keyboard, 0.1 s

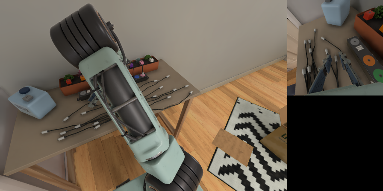R -283 523 469, -64 74 -20, -30 0 95, 32. Base. Camera 1348, 0 71 70, 100 0 0

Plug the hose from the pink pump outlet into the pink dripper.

> d2 r1 w1 k1 j3
